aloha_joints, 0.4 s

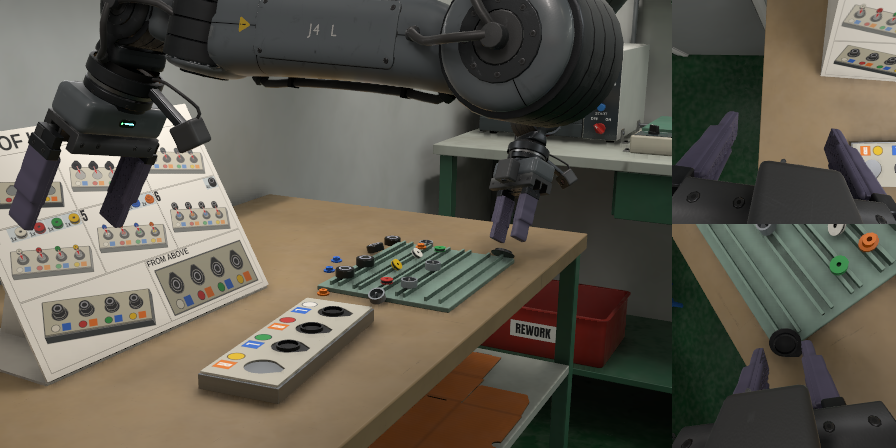R joints -20 53 -4 58 -70 9 -13, 159 -501 46, 1 54 -84, 87 -41 -26, 37. L joints -34 13 0 133 0 -74 0, 326 295 228, 42 11 -90, -12 -98 -18, 94. Torso joints 692. Base. Camera -308 916 430, 47 -85 -24, -87 -49 0
[-0.600, 0.225, -0.003, 2.327, 0.006, -1.298, 0.006, 1.00, -0.350, 0.926, -0.077, 1.007, -1.227, 0.162, -0.230, 0.40, 0.692, 0.000, 0.000, 0.000]

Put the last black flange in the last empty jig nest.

[-0.599, 0.221, 0.000, 2.328, 0.003, -1.299, 0.004, 1.00, -0.320, 0.915, -0.102, 0.978, -1.230, 0.162, -0.240, 0.40, 0.692, 0.000, 0.000, 0.000]
